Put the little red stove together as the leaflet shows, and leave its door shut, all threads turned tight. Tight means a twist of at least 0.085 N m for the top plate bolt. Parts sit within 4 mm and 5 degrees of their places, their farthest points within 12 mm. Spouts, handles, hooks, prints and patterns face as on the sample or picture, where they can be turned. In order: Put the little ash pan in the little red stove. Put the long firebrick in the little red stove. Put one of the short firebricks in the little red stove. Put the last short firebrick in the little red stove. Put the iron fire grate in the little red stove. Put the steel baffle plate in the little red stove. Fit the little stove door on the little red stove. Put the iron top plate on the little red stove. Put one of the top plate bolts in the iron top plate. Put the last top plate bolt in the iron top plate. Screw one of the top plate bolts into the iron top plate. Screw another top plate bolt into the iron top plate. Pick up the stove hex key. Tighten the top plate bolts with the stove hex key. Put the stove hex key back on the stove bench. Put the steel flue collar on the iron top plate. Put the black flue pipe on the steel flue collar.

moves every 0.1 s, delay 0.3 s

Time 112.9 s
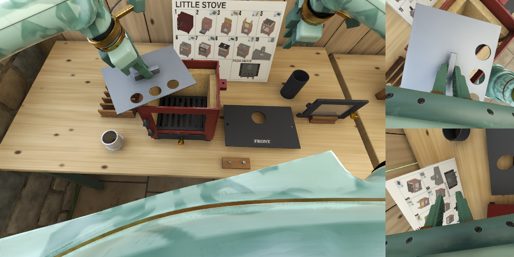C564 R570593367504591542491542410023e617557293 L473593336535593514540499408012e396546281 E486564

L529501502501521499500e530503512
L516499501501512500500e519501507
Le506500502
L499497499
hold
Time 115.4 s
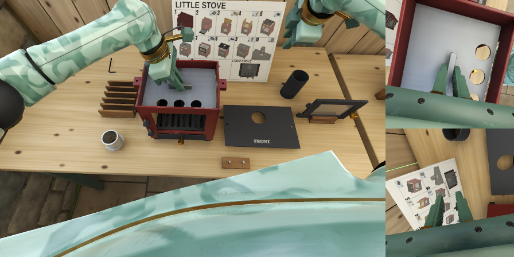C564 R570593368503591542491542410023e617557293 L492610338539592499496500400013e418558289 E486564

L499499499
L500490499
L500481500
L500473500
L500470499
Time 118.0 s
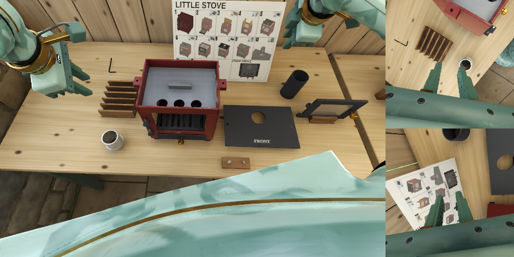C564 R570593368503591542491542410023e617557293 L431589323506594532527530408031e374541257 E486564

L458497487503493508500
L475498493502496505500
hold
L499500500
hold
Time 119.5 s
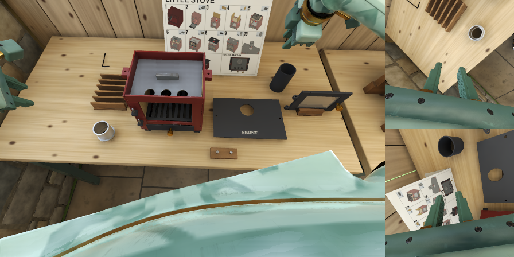C564 R569593368503591542491542410023e617557294 L401587314484590540535543417031e364539236 E486564

hold
hold
hold
hold
hold
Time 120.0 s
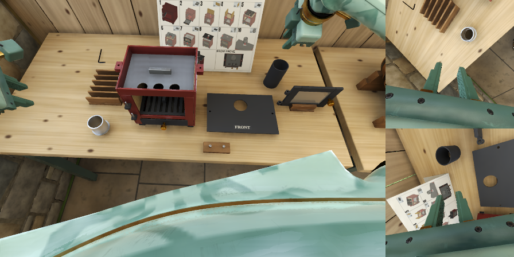C564 R570593368504591542491542410023e618557293 L402588314484591539535542417031e365539235 E486564

hold
R512505497497499502512
R526510493494498504500
R537515491492498505500
R541516490491498506500
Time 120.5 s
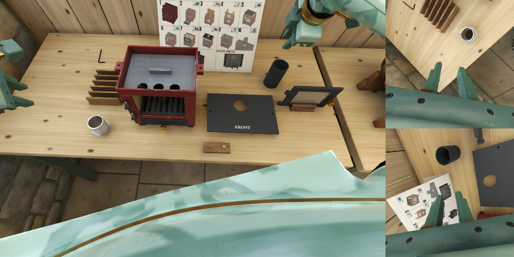C564 R570593368503591542491542410023e618557293 L401588314484591539535542417031e365539236 E486564

R542517490490497507500
R543517490490497506500
R544517490490498506500
R544518489489498506500
R544518489489497506500
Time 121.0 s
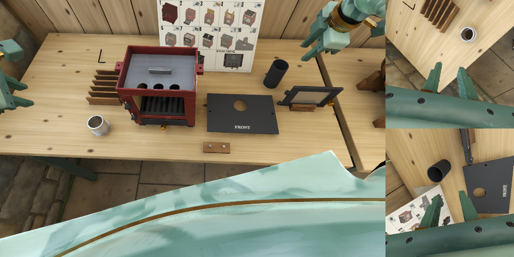C564 R588601363493596528491527404035e626550283 L401588314484591540535542417031e365539236 E486564

R542517490490497505500
R538515491491498504500
R531511492492498503500
R517506495
hold
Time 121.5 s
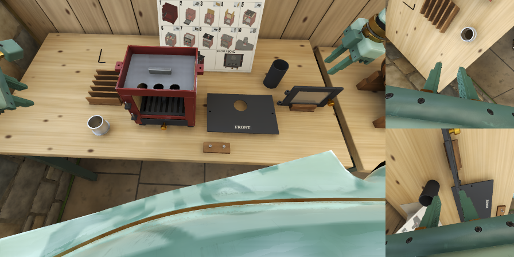C564 R611611358480598508494507400035e628548281 L401588314484591540535542417031e365539236 E486564

R500500500500500500500
hold
hold
hold
hold
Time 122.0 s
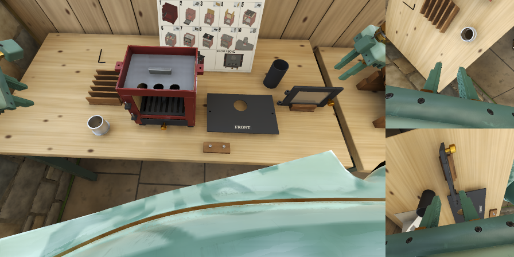C564 R620614355477597501496500400035e626551283 L401588314484591539535542417031e365539236 E486564

hold
R501499500
hold
R500499500
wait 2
R497514499
R494529499
R492536499
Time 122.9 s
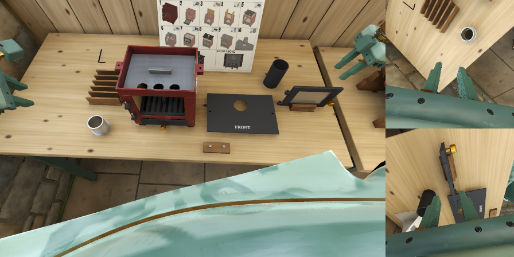C564 R620614356477597501496500400035e626551283 L401588314484591539535542417031e365539236 E486564

R492533500
R493531499
R494527499
R495522500
R496518500
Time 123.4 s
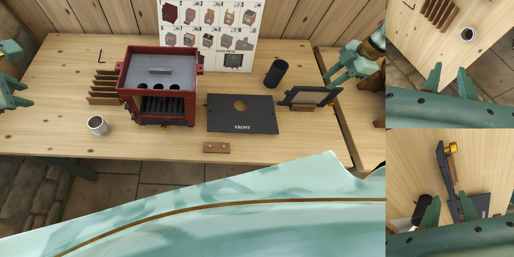C564 R617628355477597500496499400035e623558284 L401588314484591539535542417031e365539236 E486564

R497510500
R499503500
hold
hold
R500499499500500500465
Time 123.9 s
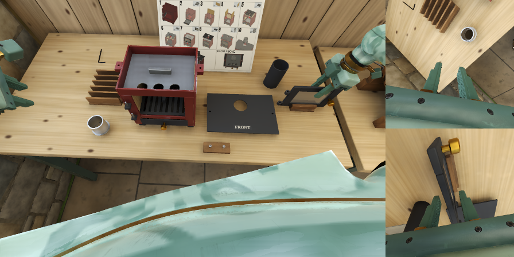C564 R614639355477597500496499400035e620564286 L401588314484591539535542417031e365539236 E486564

hold
hold
hold
R500493500
R500480500
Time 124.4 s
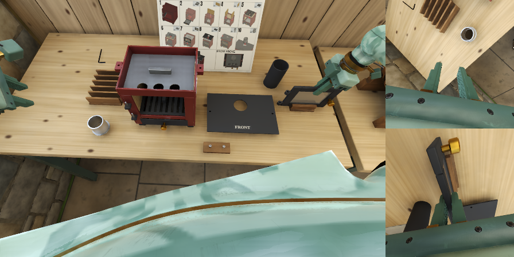C564 R614639355477597501496500400009e620564286 L401588314484591539535542417031e365539236 E486564

R496471493500501500500
R489472480501503499500
R479477467500504500500
R469483460500505501500
R461489459499505501500
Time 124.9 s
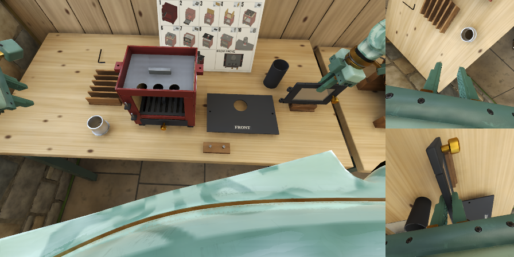C564 R613632353478597501495500400010e622560283 L401588314484591539535542417031e365539235 E486564

R457491460499505500500
R455490465499504500500
R453490467499504501500
R451491471500504501500
R449490473500504501500
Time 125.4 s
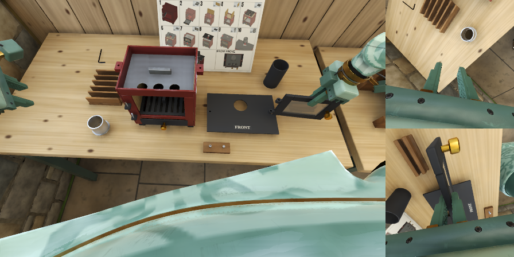C564 R595626334479598504485501401010e632538273 L401588314484591539535542417031e365539235 E486564

R448490475499504502500
R449491478499504502500
R447491481500504501500
R446491483501504501500
R446490485500503502500
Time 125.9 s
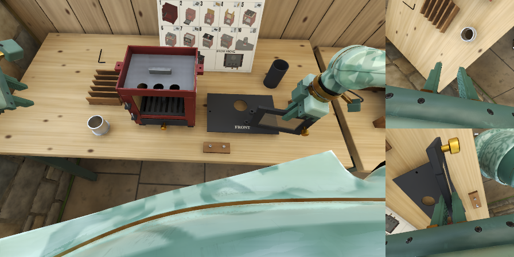C564 R569622320479598505477500403010e632539274 L401588314484591539535542417031e365539236 E486564

R446490486500503502500
R446490488500504502500
R446490490500504502500
R445490491500504501500
R445490493500503501500
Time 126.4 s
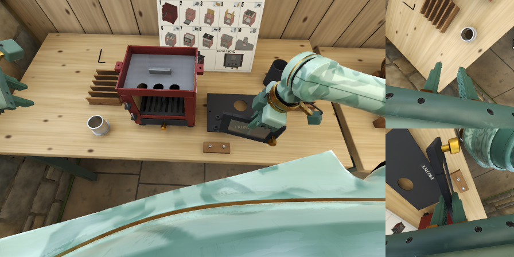C564 R540619311480598507470501405010e621567280 L401588314484591539535542417031e365539236 E486564

R446490496500503502500
R446490498500504502500e444513527
R446490500500504501500e442508524
R445490502499504501500
R445489505500504501500
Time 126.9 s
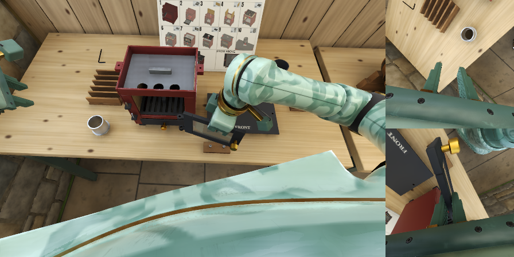C564 R510615308479597509463500407010e594582297 L401588314484591539535542417031e365539236 E486564

R446489508500504501500
R450490510500504501500e448495508
R456491511500504501500
R469492509
R486494504
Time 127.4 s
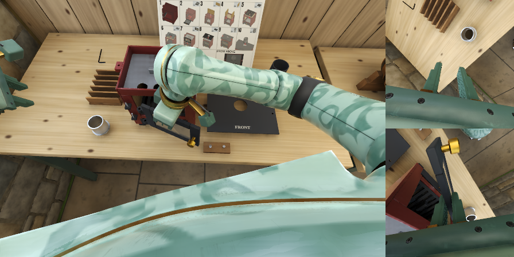C564 R481611311480598510457500410010e563582309 L401588314484591539535542417031e365539236 E486564

R498497501500501501500
hold
hold
hold
hold
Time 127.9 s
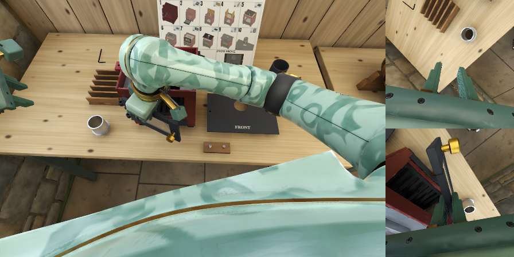C564 R470609314480597510454500411010e549581309 L401588314484591539535542417031e365539236 E486564

hold
hold
R501497506500500499500
R501496511499500498500
R500499511499500498500
R500503507500500499500
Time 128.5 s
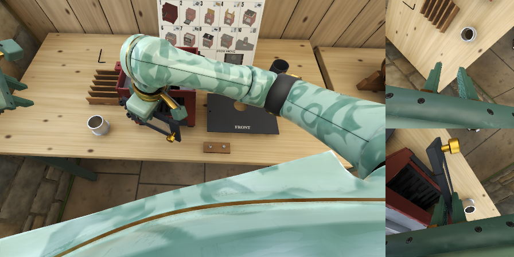C564 R470609314480597510454500411010e549581309 L401588314484591539535542417031e365539235 E486564

R500505502
R501504500
R501503499
R501503499
R501502499
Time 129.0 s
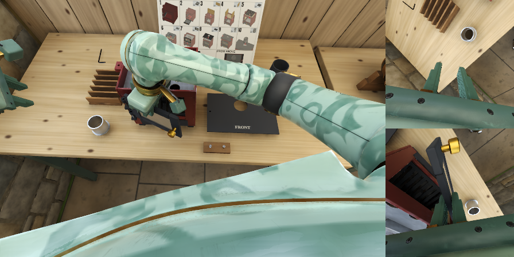C564 R470611318483598509454500411010e549580310 L401588314484591539535542417031e365539235 E486564

R502502499
R502505499
R501508499
R501508499
R501506499e499506494
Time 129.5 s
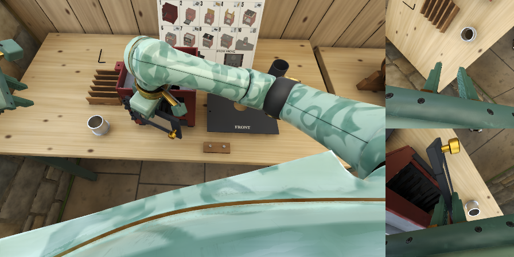C564 R470614318482598510454500411010e550582308 L401588314484591539535542417031e365539236 E486564

R501502499
hold
hold
R500501500499500499510
hold
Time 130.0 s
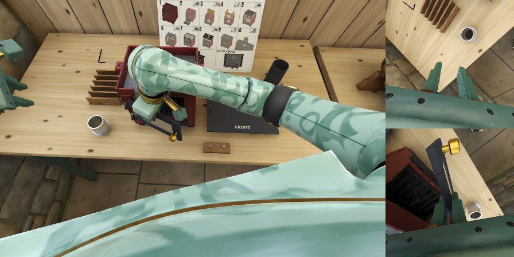C564 R470618318482598510453500411010e550586306 L401588314484591539535542417031e365539236 E486564

hold
R501500499
R501498499
R501488499
R500478498501500500500
R497476494
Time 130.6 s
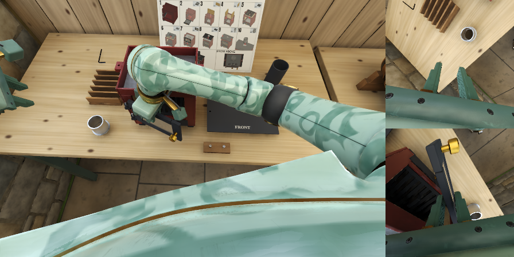C564 R470619318482598509453500411020e550585306 L401588314484591539535542417031e365539236 E486564

R495481489
R492493484
R491504483
R495513490500499500500
R500517498500497501500
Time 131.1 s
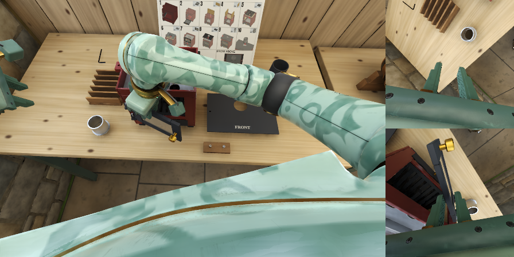C564 R469610316482598510454500411020e548580310 L401588314484591539535542417031e365539236 E486564

R505512506500493501500e507511492
R507504510500490500500e508505497
R508500511500488500500e508501501
R507499511500488500500
R506499511500488500500
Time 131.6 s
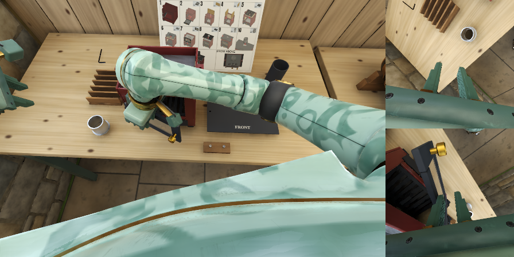C564 R467615312481598509458500409020e547584307 L401588314484591539535542417031e365539236 E486564

R505499510500489500500
R505500509500490500500
R504500508500490500500
R504500508500490500500
R503499507500491500500
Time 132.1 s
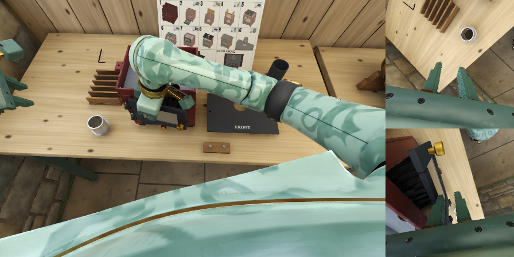C564 R471615318480598504479500402020e551584307 L401588314484591539535542417031e365539236 E486564

R502499504
hold
hold
R500489495
R500478490500499500500
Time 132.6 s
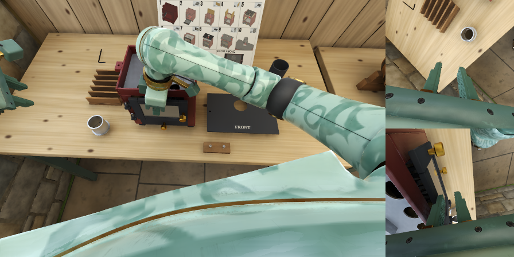C564 R472615322480598501495500400020e552583308 L401588314484591539535542417031e365539236 E486564

R500471488e498485511
R500467488e496481513
R499464488
R499467489
R500479493
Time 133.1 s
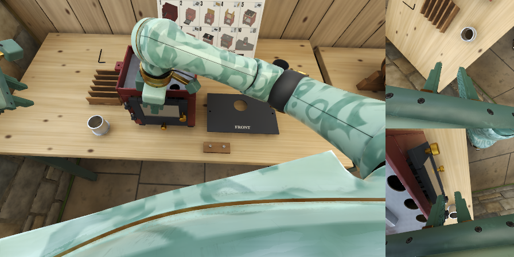C564 R472607319480598501495500400020e552579311 L401588314484591539535542417031e365539236 E486564

R501493498500500500500
hold
R500500500
hold
hold
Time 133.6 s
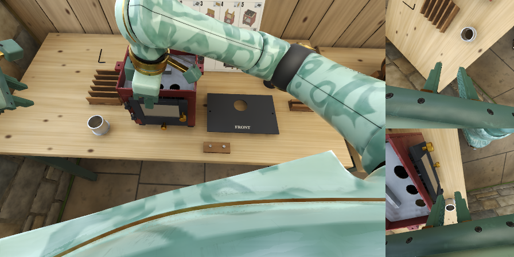C564 R472594315480598501495500400020e551569317 L401588314484591539535542417031e365539236 E486564

hold
R499499500
hold
R500499499
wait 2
B500497501
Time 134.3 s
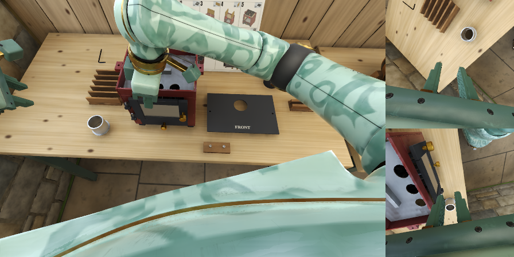C564 R472594315480598501495500400020e550569317 L401588314484591539535542417031e365539236 E486564

B500488503
B500475507
B500463510
B500453512
B500447514
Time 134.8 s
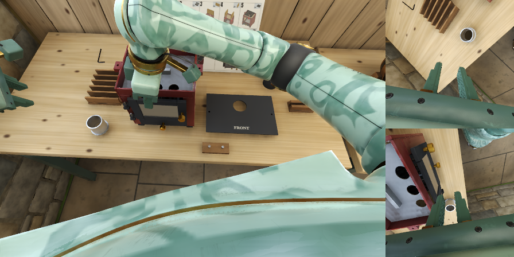C564 R472594315480598501495500400020e551569317 L402588314485591540535542417031e365539236 E486564

B501446515
B501447514
B500452512
B500461510
B500472508
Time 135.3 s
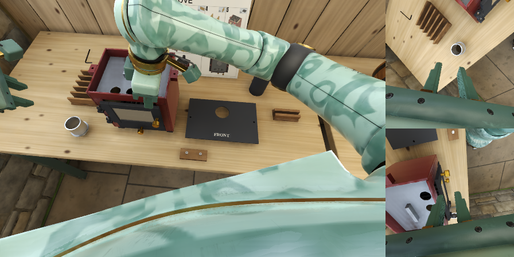C564 R472594315479598501495500400020e548569316 L401588314484591540535543417031e362539236 E486564

B500484505
hold
hold
hold
hold
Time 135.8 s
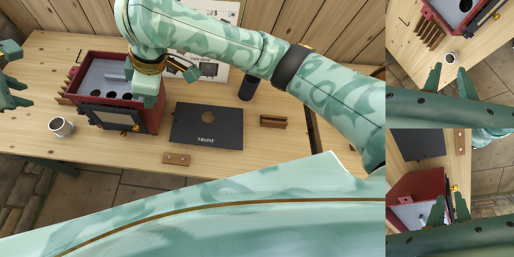C564 R472594315479598501495500400020e550569317 L401587314484591539535542417031e364539235 E486564

hold
hold
hold
R509509506501500501520 L518502501500501499540
R520519513501501502500 L538504503499503497540
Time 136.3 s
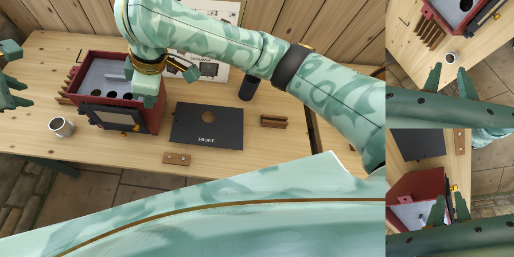C564 R472594315479598501495500400020e550569317 L401588314484591539535542417031e365539236 E486564

R529527519502501503500 L552506505498504497540
R531530521502501504500e534531478 L556506505498505496540
R531532521502501504500e533530475 L557507504498505496537
R531532521502501503500e532525475 L557507504498505495500
R533532522503501503500e531521475 L558507505498505495500
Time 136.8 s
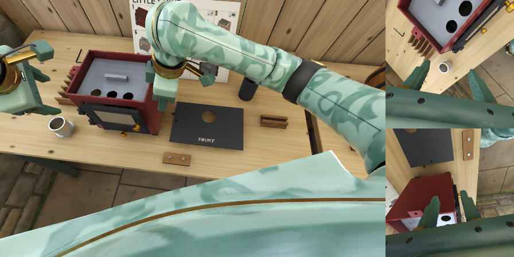C564 R481603321476597503494502400040e559576314 L418590316489592538533540414088e368540245 E486564

R533532523503501503500 L558507505498506495500
R533532522503501503500 L558508504498506495500
R532531522502502503500 L557508503497506494500
R532531522503502504500 L557509503497506494500
R532532522503501504500 L557511504497507494500
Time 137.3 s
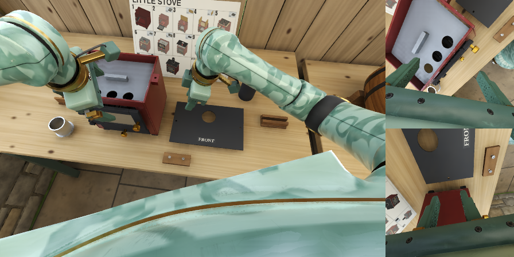C564 R498621333470595507492505400040e576589300 L449594318501594535528534410110e380544267 E486564

R532531522503501504500 L556513504497507494500
R530530522503501504500 L555514504496508494500
R526526519504502505500 L555518503496509493500
R521521515504502505500 L553521503495509492500
R513512508e503504491 L550527502495509492500
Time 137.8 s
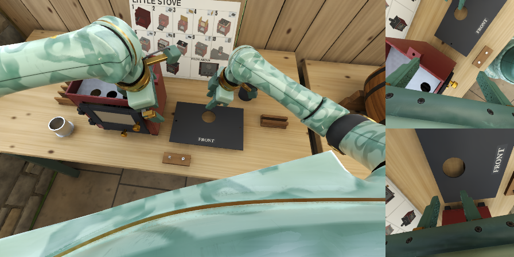C564 R515638345464593512489508401040e588592290 L480600320514595528519525405110e400549283 E486564

L546533501494510492500
R499499500 L538541501494510492500
L531546501493510492500
L523551500494510493500
L516553499494509494500
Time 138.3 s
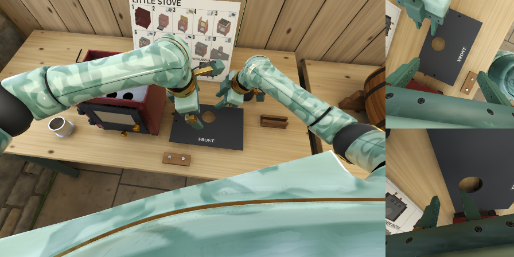C564 R523646350459590516487511402040e592593285 L507614321530594514505513401110e420562288 E486564

L508551498495508495500
L503542499496506496500
L500525499
L498509500500501499500
hold
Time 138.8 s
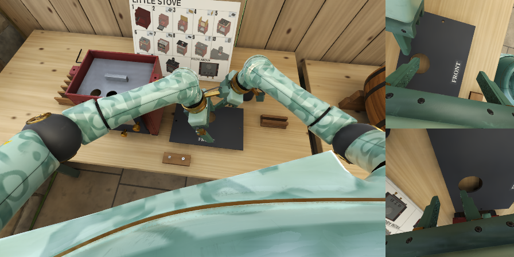C564 R523646350460590516487512402040e592593285 L517641321541591496489501401110e435578282 E486564

L499500500
hold
L500500499
R497505500 L499505499
R492514501 L497514500
R488520501501500500500 L497520500
